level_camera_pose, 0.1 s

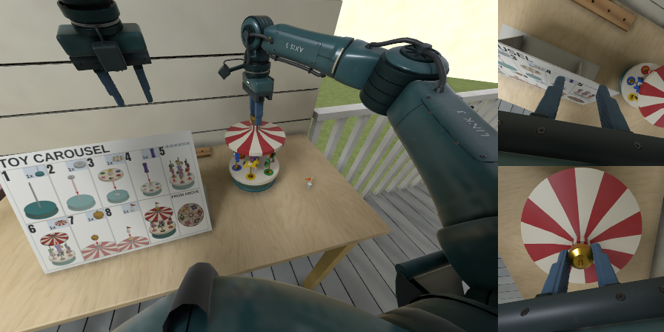R 21 245 493, 0 100 0, -33 0 94, 30. L -246 136 370, -11 97 23, 89 0 45, 44. Base. Head -14 42. Camera 498, 0 67 74, 100 0 0
R505561373500600500467500594030 L439534343489597523589500545044 B500500500 E500500

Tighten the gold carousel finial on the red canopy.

R505562373500600500514500599001
